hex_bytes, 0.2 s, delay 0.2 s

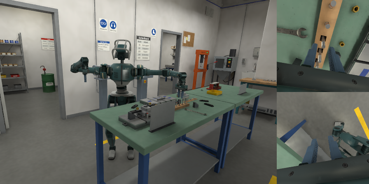R -535 279 1620, 0 100 0, -30 0 95, 26. L 422 387 1502, -1 100 0, -65 -1 76, 28. Base. Camera 502, 1 23 97, 100 -3 0

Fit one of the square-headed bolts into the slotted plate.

800800800800800800C2E7F280A883800800800BF0800800800
